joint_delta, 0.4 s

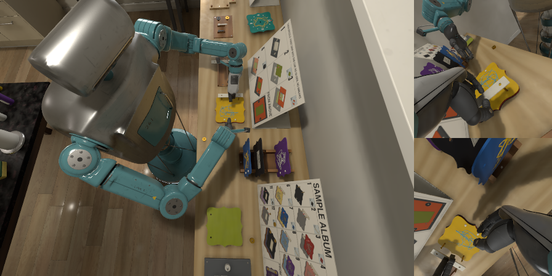R joints 64 11 -74 93 -109 73 -28, 409 124 912, -18 90 -41, 8 -40 -91, 14, tips 15 32 125, 22 61 125, 4 61 126. L joints 7 42 3 114 76 -88 -53, 372 289 869, -1 0 -100, -29 96 0, 9, tips 18 -30 107, 18 -62 108, 6 -45 63. Torso joints 315. Base. Camera 472 -216 1718, -16 28 -95, 94 32 -6

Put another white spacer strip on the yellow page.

R500500500500500500500499t500499500i500500500m500500500 L504492483472495506487491t500496497i501506497m500500500 B500500500
